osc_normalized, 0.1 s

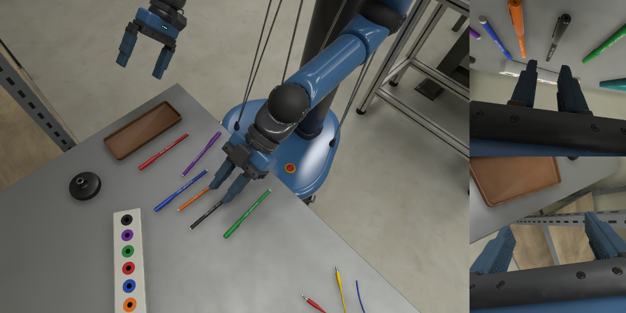R 506 -69 107, 72 25 -64, 67 -4 74, 94. L 514 289 51, 76 9 -64, -12 99 0, 30. Camera 644 517 651, -29 -40 -87, -82 58 0

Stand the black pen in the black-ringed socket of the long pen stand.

[0.000, 0.000, 0.000, 0.000, 0.000, 0.000, -1.00, 0.009, 0.007, -0.046, 0.000, 0.000, 0.000, 0.37]
